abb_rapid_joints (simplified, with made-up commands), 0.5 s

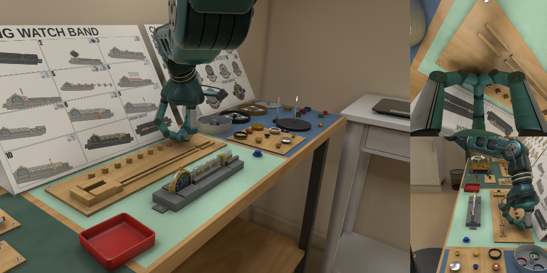R joints 59 37 49 -23 -56 -131, 343 -482 14, 9 4 -100, 14 99 5, 0, tips 0 -10 137, 7 4 137, -6 3 138. Torso joints 779. Base. Camera 88 206 295, 25 -90 -35, -96 -28 3
MoveAbsJ [59.1,36.8,49.0,-23.4,-55.5,-131.3], v10, fine, tool0;
g_MoveTo 0.0;
Set_thumb [0.0,-9.5,136.6];
Set_index [7.0,4.0,137.1];
Set_middle [-5.7,3.3,137.6];
Set_torso [778.7];
Set_base [0.0,0.0,0.0];

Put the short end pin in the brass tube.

MoveAbsJ [60.0,36.4,49.2,-19.6,-52.7,-138.1], v40, fine, tool0;
g_MoveTo 0.2;
Set_thumb [0.0,-7.5,135.4];
Set_index [3.5,2.0,134.8];
Set_middle [-1.9,1.2,134.7];
